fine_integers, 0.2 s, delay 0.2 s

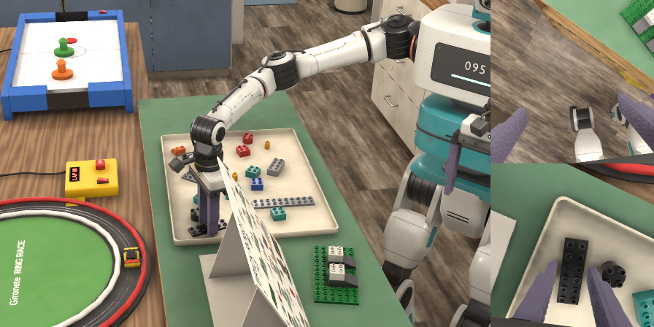R 573 -428 19, 0 0 -100, -46 -89 0, 43. L 414 151 253, 0 0 -100, 0 -100 0, 128. Base. Camera 1664 483 1042, -69 -51 -51, -60 80 2
57327,-42772,1892,30497,-7366,-25,4296,41383,15127,25284,-31416,-23,-11,12800,0,0,0

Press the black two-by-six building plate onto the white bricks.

57326,-42777,1829,30501,-7359,-13,296,41383,15129,25278,-31416,-24,-7,12800,-1,-4,-3
